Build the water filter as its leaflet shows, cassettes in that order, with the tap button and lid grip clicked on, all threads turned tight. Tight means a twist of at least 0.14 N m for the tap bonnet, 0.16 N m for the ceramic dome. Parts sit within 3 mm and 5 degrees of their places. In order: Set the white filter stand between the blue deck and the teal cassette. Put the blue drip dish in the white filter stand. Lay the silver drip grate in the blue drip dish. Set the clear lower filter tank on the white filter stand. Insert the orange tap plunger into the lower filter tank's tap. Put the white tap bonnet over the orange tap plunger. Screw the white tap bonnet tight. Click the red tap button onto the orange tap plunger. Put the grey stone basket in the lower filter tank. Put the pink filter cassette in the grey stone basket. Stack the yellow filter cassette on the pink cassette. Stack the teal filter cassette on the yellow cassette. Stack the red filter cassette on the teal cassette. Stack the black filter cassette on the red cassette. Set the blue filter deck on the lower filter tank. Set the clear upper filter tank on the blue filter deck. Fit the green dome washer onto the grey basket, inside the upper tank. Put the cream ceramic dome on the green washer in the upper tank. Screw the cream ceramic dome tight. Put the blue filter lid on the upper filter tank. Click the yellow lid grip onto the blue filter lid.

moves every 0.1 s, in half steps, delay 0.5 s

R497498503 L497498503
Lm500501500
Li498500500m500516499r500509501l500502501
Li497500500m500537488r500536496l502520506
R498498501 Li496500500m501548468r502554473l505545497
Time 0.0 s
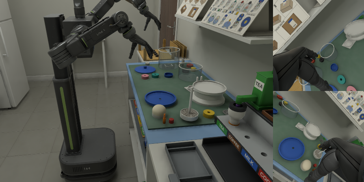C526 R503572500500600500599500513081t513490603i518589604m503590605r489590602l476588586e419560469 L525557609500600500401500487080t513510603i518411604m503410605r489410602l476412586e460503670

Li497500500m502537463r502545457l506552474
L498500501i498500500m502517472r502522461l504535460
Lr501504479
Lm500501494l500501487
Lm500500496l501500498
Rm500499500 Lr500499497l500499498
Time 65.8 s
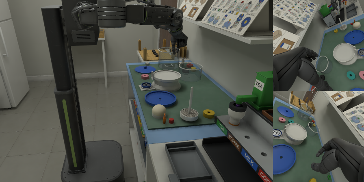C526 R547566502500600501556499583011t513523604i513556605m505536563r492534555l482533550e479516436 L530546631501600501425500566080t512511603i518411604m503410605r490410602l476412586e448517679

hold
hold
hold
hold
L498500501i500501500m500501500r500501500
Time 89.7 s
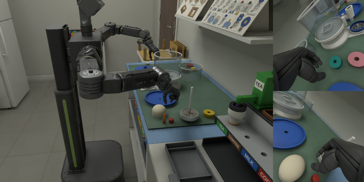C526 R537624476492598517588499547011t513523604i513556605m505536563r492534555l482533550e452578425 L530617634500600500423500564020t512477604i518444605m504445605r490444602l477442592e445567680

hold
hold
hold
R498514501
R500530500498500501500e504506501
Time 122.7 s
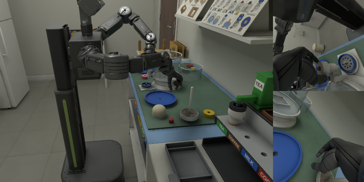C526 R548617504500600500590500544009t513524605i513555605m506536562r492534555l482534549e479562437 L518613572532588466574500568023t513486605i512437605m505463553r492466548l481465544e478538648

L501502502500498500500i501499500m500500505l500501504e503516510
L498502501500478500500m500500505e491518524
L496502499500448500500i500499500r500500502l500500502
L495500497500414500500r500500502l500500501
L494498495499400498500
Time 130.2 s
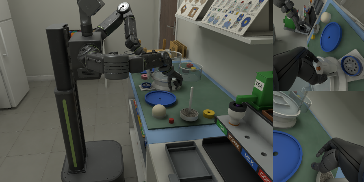C526 R548617505500600500590500545009t513524605i513555605m506536562r492534555l482534549e479562437 L518613572540588524448499586020t513483604i513439605m505462553r492464547l482465543e477532643

L496500508500594500500t500492499
L496498508500586500500t500491498i501510498
L499494504497566497500t500490498i501511498
L499496504497546499500t500489498i501513497e491478478
L499498504498538501500
L496500508501536502500t500493499i501508499e504508505
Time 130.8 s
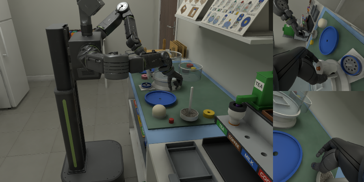C526 R548617505500600500590500544009t513524605i513555605m506536562r492534555l482534549e479562437 L518613572545588514472499596020t513484604i513439605m505462553r492464547l482465543e473529646

L496502508503534501500t500494499i501506499
L495500506502536499500m500501501r500500501l500500501
L499500504502558499500e520532517
L499498504500582500500t500496499i501506499e532554523
L500500508500592500500t500498500i500502500m500499500e542570527
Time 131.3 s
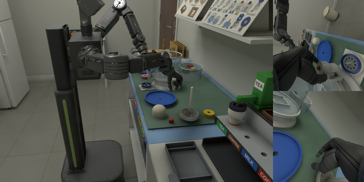C526 R548617504500600500590500545009t513524605i513555605m506536562r492534555l482534549e479563437 L519613572547588493513501599020t513483604i512440605m505462553r492464547l482465543e470524642

L501500510500582500500t500499500i500499500m500499499r500500499l500500499e541574525
L500500508500538500500t500501500i500498500e522556529
L497500505500486500500t499502500i500498500e496528528
L495500497500436500500t499503500i500498500
L492498494500404500500t500503500
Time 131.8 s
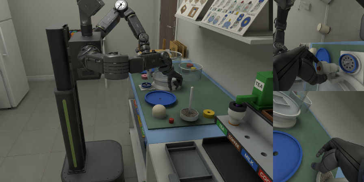C526 R548617504500600500590500544009t513524605i513555605m506536562r492534555l482534549e479563437 L518613571541588477549500587020t513484604i512439605m505463554r492464548l482465544e474531646

L494498494500406500500i500499500
L495496497500426500500t500501500m500501503r500501502l501501502
L498498501499446498500i501499500m500500505r500501505l501502503
L498498501499458498500m500500505l501501504
L498498501497462499500m500500505l500500503
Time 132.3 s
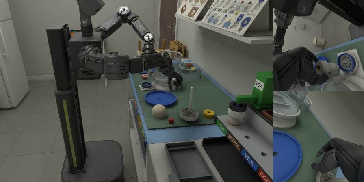C526 R548617505500600500590500544009t513524605i513555605m506536562r492534555l482534549e479563437 L519613572540588475554499584025t513486604i512435606m505462553r492465547l482465543e474534650

L497498499497464499500m500501504r500500502l500500502e496478474
L497498499500462500500m500501504r500500502e499484477
L497500499502440499500i500501500l500500501
L499500498503412501500r500500502l500500501
L501500496500388500500l500500501e526480423
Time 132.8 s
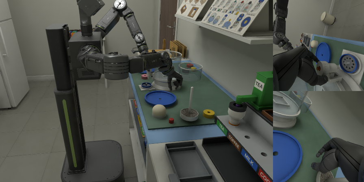C526 R548617504500600500590500544009t513524605i513555605m506536562r492534555l482534549e479563437 L518613572547588495511499599026t513487604i513434606m505462558r492466552l482467547e470524642

L501500496500376500500l500500501e540492412
L501500496500372500500l500500501e560522425
L501500497502370499500i500502500e577552438
L499500498502382499500i500506500e574558443
L496500499501400502500e551536436
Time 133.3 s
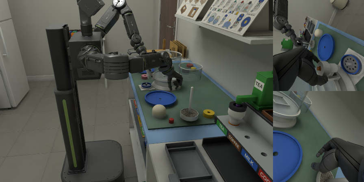C526 R548617505500600500590500544009t513524605i513555605m506536562r492534555l482534549e479563437 L519613572545588513471500596026t513488604i513435606m505463562r492466554l482467549e471519633

L494500500500450500500t500496500i500503499
L494498500500504500500t501489499i501507498m500500498r500500499l501500499
L494498502500558500500t501485498i501512497m500500497r500500497l501500498
L493498504500596500500t501486497i502514497
L492498507499618498500m500500497l500500498
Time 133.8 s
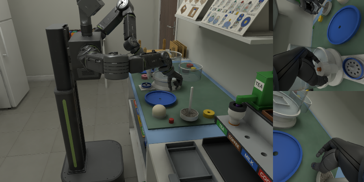C526 R548617504500600500590500544009t513524605i513555605m506536562r492534555l482534549e479563437 L519613572520588543409500542025t513488604i513438606m505463563r492466555l482467550e483526620

L492500507499626498500t500486497m500500497r500500498l500500498
L492500507497630499500t500487498i501513497r500500498e441516613
L494500508498630501500m500500497r500500498l500500498
L494498508497608499500
L496496508497578499500m500500497r500500498l500499498
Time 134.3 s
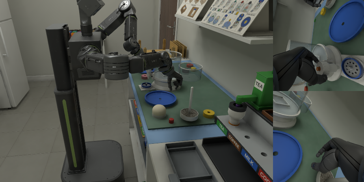C526 R548617505500600500590499545009t513524605i513555605m506536562r492534555l482534549e479562437 L519613572526588539418499557019t513484604i513440605m505463560r492466553l483467548e481527630

L498496507497550499500
L499498504498534501500t500489498i502512497m500500498r500500498l500499498
L499498503498528501500m500499498r499499498
L498498501498528501500i502513497l500499499e503498495
L499498503500528500500
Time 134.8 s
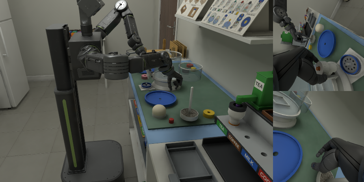C526 R548617505500600500590500544009t513524605i513555605m506536562r492534555l482534549e479563437 L518613572546588508485499599019t513484604i512440605m505463556r492466550l482467545e471527644

L497500505502528499500e507516515
L498500507502528499500
L497500505502540499500t499488498r500499499
L500500506500568500500
L500498506500592500500t500493499i501508499r500499500e537566530
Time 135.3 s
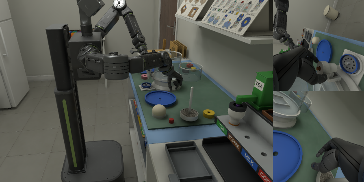C526 R548617504500600500590500545009t513524605i513555605m506536562r492534555l482534549e479563437 L518613572547588495510501600020t513484604i513440605m505462553r491465547l482465543e470524642

L500498508500596500500t500499500i500501500r500501500e543580531
L501500510500572500500t500501500i500499500e536574529
L500500506500522500500t500501500i500499500e513550529
L496500501500468500500t499502500i500499500e487512525
L494500495500422500500t500503500i501499500
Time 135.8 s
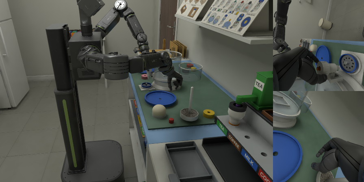C526 R548617504500600500590499544009t513524605i513555605m506536562r492534555l482534549e479563437 L518613572543588482538500592020t513484604i513440605m505462552r491464547l482465543e473530646

L494498495500402500500
L494496495499414498500i500499500
L496496499499434498500i500499500m500501502r500500501l500500501
L498498501499452498500i499498500m500501506r500501505l500500503
L498498501500460500500t499500500m500502506r500501504l500501503
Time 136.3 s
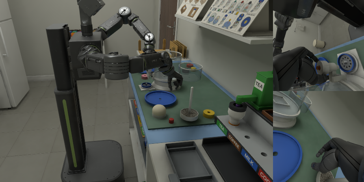C526 R548617504500600500590500544009t513524605i513555605m506536562r492534555l482534549e479563437 L519613572537588472560499580023t513486605i513437606m505462552r491465547l482465543e475538651

L499498498497462499500m500501506l501503504e495470464
L497498499500462500500t499499500m500500505r500499503l501502503e497478471
L497500499500452500500r500499503l500501503
L497500499502426499500r500500503
L499502498501400502500r500500502l500500502
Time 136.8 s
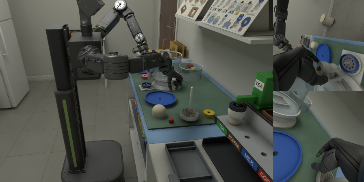C526 R548617504500600500590500544009t513524605i513555605m506536562r492534555l482534549e479563437 L518613572547588494514499599025t513488605i513435606m505464556r492466550l482465545e471525643

L499500496500380500500e531480411
L501500496500372500500r500500501e549504416
L501500496502370499500e572538434
L499500498502376499500i500505500e575550437
L497500499503390501500i500506500
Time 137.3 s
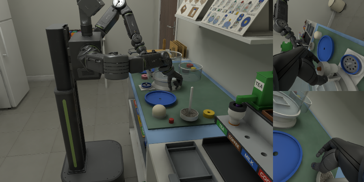C526 R548617505500600500590500544009t513524605i513555605m506536562r492534555l482534549e479563437 L519613572546588510479500598025t512487605i513435606m505464562r492466554l482467549e471520635

L496498499500422500500
L495498497500476500500t501494499i501504499
L494498500500532500500t501489498i501508498m500500498r500500498l500500498e501516544
L493500504500578500500t501486498i501512497m500500497l501500498e490528602
L492498507497608499500i501512497r500500497e473534634
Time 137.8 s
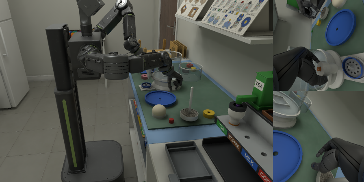C526 R548617504500600500590500544009t513524605i513555605m506536562r492534555l482534549e479562437 L519613572523588541413500549024t512487605i513437606m505464562r492466555l482467550e482524621

L492500507497622499500t501487498i502513497m500500497l501499498e458534641
L492500507499630498500t500488498m500500497r500500498e444524629
L492500509499632498500i502513497r500500498l500500498e437504595
L494498508497622499500m500500497r500500498l500500498
L496498508497592499500
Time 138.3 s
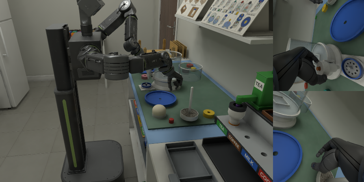C526 R548617504500600500590500545009t513524605i513555605m506536562r492534555l482534549e479563437 L519613572522588541413499550019t513483604i512440605m506464560r492466554l482467548e482528629

L497496505497564499500m500500497r500500498l500500498
L499498503497542499500
L499498503498534501500
L498496501498530501500m500499499r500499498l500499499e500490487
L497498505500530500500
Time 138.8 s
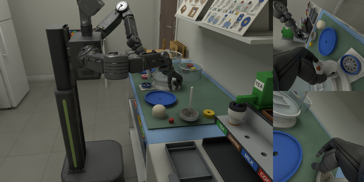C526 R548617505500600500590500544009t513524605i513555605m506536562r492534555l482534549e479563437 L518613572546588511480499598018t512483604i512440605m506464556r492466551l482467546e472528645

L495500506503530501500e504514513
L496500508503530501500
L498500507502542499500
L500498506500572500500
L500498508500594500500t500493499i501507499
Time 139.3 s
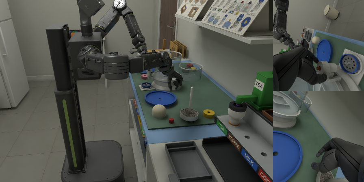C526 R548617505500600500590500544009t513524605i513555605m506536562r492534555l482534549e479563437 L519613571547588495509501600019t513483604i513440605m506463553r492466548l482466544e470524642

L500498508500598500500t500499500i500501500e546578526
L500500508500578500500t500501500i500499500e540570521
L500500506500548500500t499502500i500499500
Lt499503500i500499500
Lt500503500i501499500
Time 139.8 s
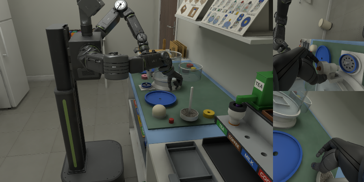C526 R548617504500600500590499544009t513524605i513555605m506536562r492534555l482534549e479563437 L518613572543588482539500592019t513483604i513440605m506463553r492465548l482466543e473531647

L497498503i501499500
hold
Lt500501500
L498500501500502500500
L496500501499504498500
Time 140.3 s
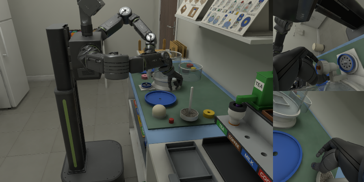C526 R548617504500600500590500544009t513524605i513555605m506536562r492534555l482534549e479562437 L518613572532588466573500568023t513486605i512437606m506463553r492465548l482466543e478540649

L496502501499496498500e499514511
L494500502500472500500e485504519
L493500498500440500500m500501503r500500502l500500501
L492498496500408500500
L494498495500400500500
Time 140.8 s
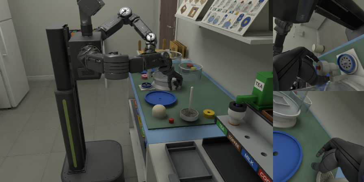C526 R548617504500600500590500544009t513524605i513555605m506536562r492534555l482534549e479562437 L518613572532588466574500567026t513487605i513435606m506463553r492465548l482466543e479540649

L494498495497416499500m500500502r500500502l501501502
L497498499497440499500i500499500m500500504r500501504l501501503
L498498501499456498500m500500505l500501502
L498498501500464500500m500500505r500501504
L497498499500466500500t500499500r500500502l500500501
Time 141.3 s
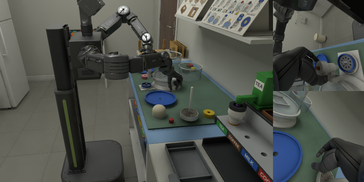C526 R548617505500600500590500544009t513524605i513555605m506536562r492534555l482534549e479563437 L518614572542589481543499590025t513487605i513435606m506464556r492465549l482466544e473534650

L497498497499466498500r500500502e498478473
L497498499500466500500l500500501
L498500501502448499500l500500501e504486474
L500500500503418501500l500500501
L499500496500392500500l500500502
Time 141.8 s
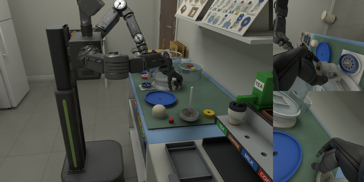C526 R548617505500600500590500544009t513524605i513555605m506536562r492534555l482534549e479563437 L518613572547588496510500600025t513487605i513435606m506464562r492467554l482467547e470524643

L499500496500376500500e535486410
L501500496499370498500e556512418
L501500497500368500500i500501500e572542429
L499500498500378500500i500505500e571548432
L497500499501394502500
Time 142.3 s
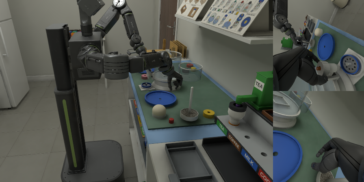C526 R548617505500600500590500544009t513524605i513555605m506536562r492534555l482534549e479562437 L519613572544588515468500595025t513487605i513435606m506464562r492466555l482467549e471520635

L495500497502438499500i499505500
L495498497502492499500t500494499i500504499
L492498500500548500500t501490499i501508498m500500498r500500498l501500498e499522563
L493498504500590500500t501486498i502513497m500500497e486532615
L492498507498614501500t501487498i502513497r500500497e469536642
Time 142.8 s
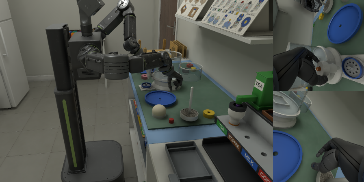C526 R549617505500600500590500544009t513524605i513555605m506536562r492534555l482534549e479562437 L519614572518588543408499539023t513487605i513438606m506464562r492466555l482467550e482525620

L492500509497626499500t500487498i501514497m500500497l501500498e451532639
L492500509497630499500m500500497r500500498e439518620
L492500509499632498500r500500498l500500498e437494580
L494498508497608499500i502514497m500500497r500500498l500500498e449478537
L496496508497574499500
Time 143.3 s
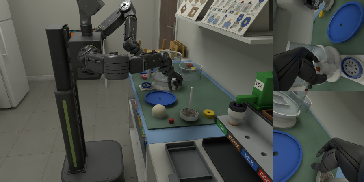C526 R548617505500600500590500545009t513524605i513555605m506536562r492534555l482534549e479562437 L518613572527588538421498561019t514483604i513439605m506464559r492466553l482467548e482529631

L497498505497540499500m500500497r500500498l500500498
L498500501500498500500
hold
Lm500499499r499499498l500499499
hold
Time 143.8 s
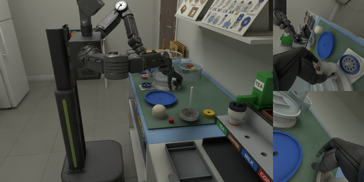C526 R548617504500600500590500544009t513524605i513555605m506536562r492534555l482534549e479563437 L518614572546588507487499599019t513483604i512439605m506464555r492467550l483467545e472528646

hold
L499498503500504500500
L499498503500508500500t502482496i503518495r500499499l500499499
L499498503500512500500t502481495i503519494
L497500503500514500500i503520494
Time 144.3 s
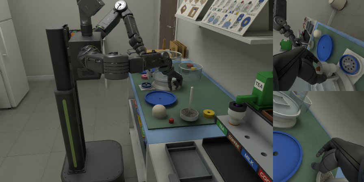C526 R548617504500600500590500544009t513524605i513555605m506536562r492534555l482534549e479563437 L518614572546588508486499599019t512483605i512439605m506463553r492466548l482466544e472529646

L497500503500514500500r500499500
L497500503500514500500
L497500503500514500500
L497500503500514500500
L497500503500514500500
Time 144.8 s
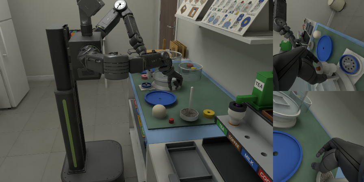C526 R548617504500600500590500544009t513524605i513555605m506536562r492534555l482534549e479563437 L518613572546588505491499600019t513483605i512440605m506463553r492465547l482465543e471527645

L499500503499514498500
L499500503499514498500
L498500501499514498500
L498500501500514500500e501496491
L499500503500514500500
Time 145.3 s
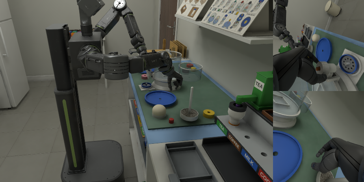C526 R548617504500600500590500544009t513524605i513555605m506536562r492534555l482534549e479563437 L518613572547588501501499600019t513483604i512440605m506463553r492464547l482465543e470525643

L497500503501514502500e503504501
L497500503503514501500
L497500503500514500500
L497500503500514500500
L497500503500514500500
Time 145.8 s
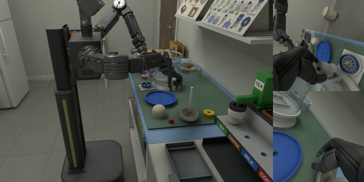C526 R548617505500600500590500544009t513524605i513555605m506536562r492534555l482534549e479563437 L518613572547588496510499599019t513483604i512440605m506463553r492464547l482465543e470524641

L499500503500514500500
L499500503500514500500
L499500503500514500500
L499500503500514500500
L499500503500514500500
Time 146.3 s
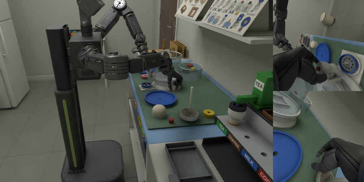C526 R548617504500600500590500544009t513524605i513555605m506536562r492534555l482534549e479563437 L518613572546588492519499598019t513483604i512440605m506463553r492464547l482465543e471525642

L499500503500514500500
L499500503500516500500t500481495i504519495
L499500503500514500500
L499500503500514500500
L497500503499514498500
